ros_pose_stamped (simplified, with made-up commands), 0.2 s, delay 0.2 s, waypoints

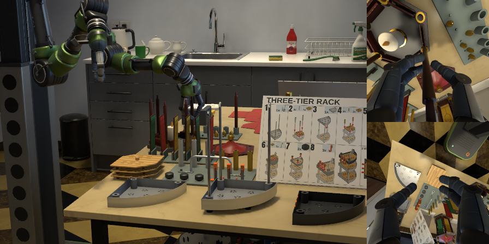R 402 -400 360, 0 0 -100, -49 87 0, 45, tips 0 -31 145, 12 31 147, -12 31 147. L 556 138 122, 5 5 -100, 65 76 8, 10, tips 0 15 145, 12 -15 146, -12 -10 145. Base. Camera 1209 -2120 639, -29 93 -22, 96 29 -2
right_pose: {position: {x: 0.4017, y: -0.4000, z: 0.3605}, orientation: {x: -0.253, y: 0.968, z: -0.002, w: 0.000}}
right_gripper: {position: 0.0448}
right_thumb: {thumb_x: 0.0000, thumb_y: -0.0314, thumb_z: 0.1452}
right_index: {index_x: 0.0115, index_y: 0.0305, index_z: 0.1467}
right_middle: {middle_x: -0.0115, middle_y: 0.0305, middle_z: 0.1467}
left_pose: {position: {x: 0.5565, y: 0.1377, z: 0.1215}, orientation: {x: 0.346, y: 0.937, z: 0.034, w: 0.016}}
left_gripper: {position: 0.0101}
left_thumb: {thumb_x: 0.0000, thumb_y: 0.0145, thumb_z: 0.1446}
left_index: {index_x: 0.0115, index_y: -0.0151, index_z: 0.1460}
left_middle: {middle_x: -0.0115, middle_y: -0.0102, middle_z: 0.1450}
base: {forward: 0.0000, left: 0.0000, turn_left: 0.000}

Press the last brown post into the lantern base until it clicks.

right_pose: {position: {x: 0.4014, y: -0.3999, z: 0.3605}, orientation: {x: -0.255, y: 0.967, z: -0.002, w: 0.001}}
right_gripper: {position: 0.0442}
right_thumb: {thumb_x: 0.0000, thumb_y: -0.0317, thumb_z: 0.1452}
right_index: {index_x: 0.0115, index_y: 0.0302, index_z: 0.1461}
right_middle: {middle_x: -0.0115, middle_y: 0.0302, middle_z: 0.1461}
left_pose: {position: {x: 0.5565, y: 0.1377, z: 0.2015}, orientation: {x: 0.347, y: 0.937, z: 0.029, w: 0.009}}
left_gripper: {position: 0.0189}
left_thumb: {thumb_x: 0.0000, thumb_y: 0.0180, thumb_z: 0.1456}
left_index: {index_x: 0.0115, index_y: -0.0175, index_z: 0.1458}
left_middle: {middle_x: -0.0115, middle_y: -0.0186, middle_z: 0.1463}
base: {forward: 0.0000, left: 0.0001, turn_left: 0.000}
